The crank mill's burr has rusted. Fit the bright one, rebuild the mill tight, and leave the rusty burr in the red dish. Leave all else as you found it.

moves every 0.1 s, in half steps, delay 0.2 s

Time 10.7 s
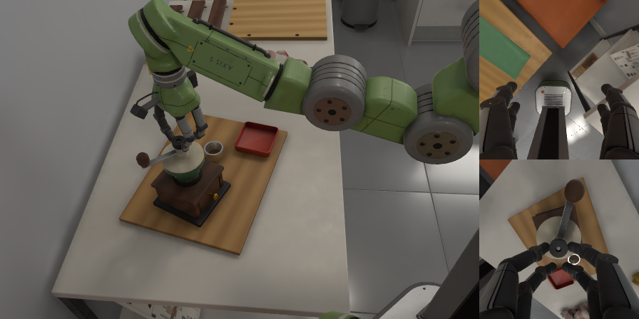C549 R458659406500600500429500571026t518479647i518521647m482511647r482489647e530620388 L516674282500600500441500581126t518574647i518426647m482426647r482574647e592627290

Rm500495500r500505500
Rt500514495i500482493m500484492r500516492
Rt500526488i500465482m500469479r500531479
Rt500534481i500455471m500460466r500540466
Rt500532482i500456472m500461468r500539468
Rt500532482i500456472
Rm500461469r500539469
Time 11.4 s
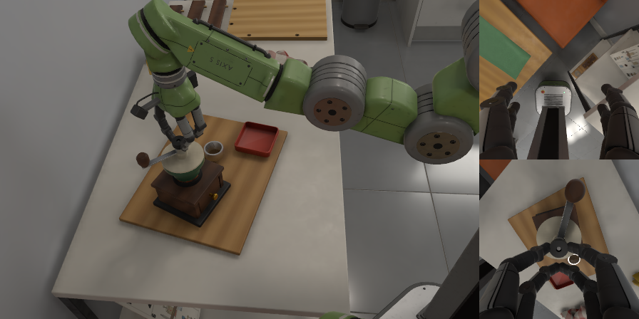C549 R459659406500600500429500571021t518482646i518519646m482505645r482496645e530620388 L516674282500600500441500580126t518574647i518426647m482426647r482574647e592627290

hold
hold
R503494501
hold
R502494499
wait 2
R503494501500494500500
R501494502500488500500
R501494502499480503500
R501494502499474503500
R499494503500474500500
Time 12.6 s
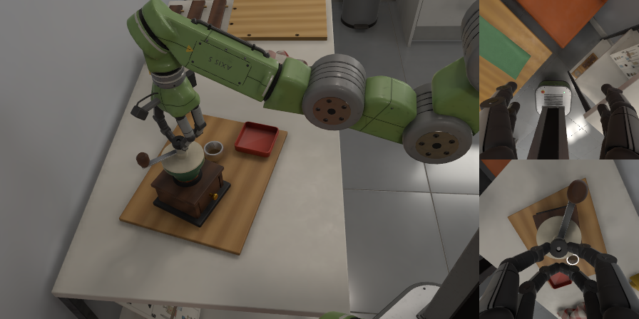C549 R458659406501600500425500566021t519482646i518518646m482505645r482496645e530620388 L516674282500600500441500581126t518574647i518426647m482426647r482574647e592627290

R499494503500476500500
R500494500500484500500
hold
hold
R500494500499482503500
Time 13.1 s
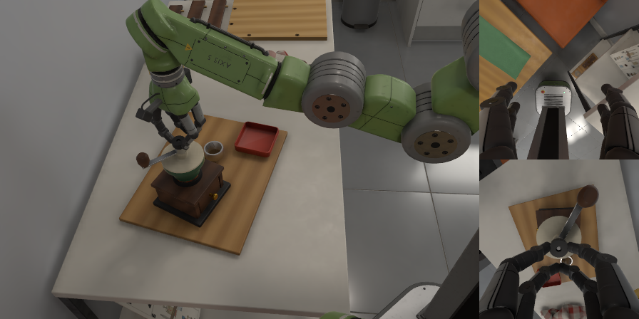C549 R458659407501600501415500552021t520482646i518518646m482505645r482496645e529619388 L516674282500600500441500580126t518574647i518426647m482426647r482574647e592627290

R498494501499464503500
R495494503498442501500
R490494503500422500500
R487494501500400500500
R485494497500384500500
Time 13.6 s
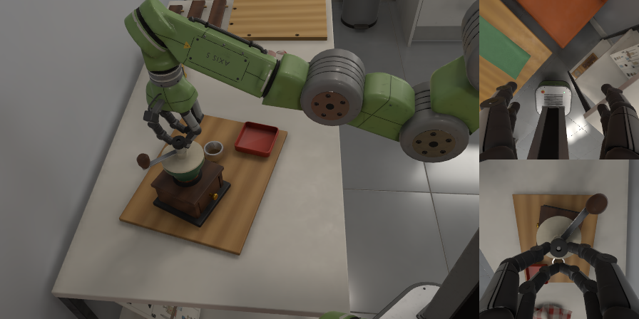C549 R456659407500600500403500524020t519482646i518518646m482505645r482496645e529618388 L516674282500600500441500581126t518574647i518426647m482426647r482574647e592627290

R485494494498378501500
R485494490498376501500
R488494486500376500500
R491494484500376500500
R496494481500376500500
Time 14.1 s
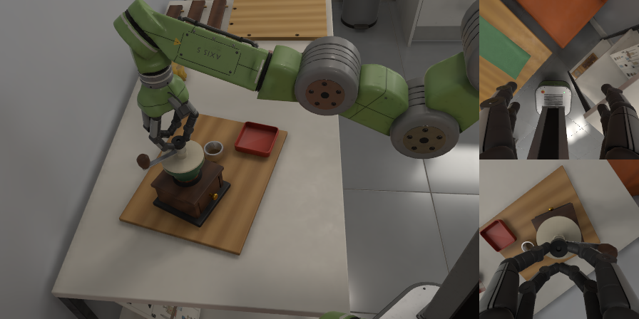C549 R452659406500600500431500428020t519482646i518518646m482505645r482496645e526612388 L516674282500600500441500581126t518574647i518426647m482426647r482574647e592627290

R500494479500376500500
R504494479500378500500
R507494480500378500500
R512494481500376500500
R516494484500376500500
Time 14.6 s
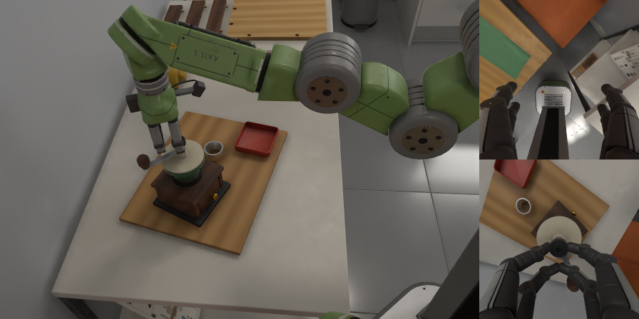C549 R451659402500600501533501406020t519482646i518518646m482505645r482496645e526608386 L516674282500600500441500581126t518574647i518426647m482426647r482574647e592627290

R518494487500376500500i501456472
R520494491499376498500i501456472
R522494494502376499500i501456472
R522494499500376500500i501456472
R523494503500376500500i501455472
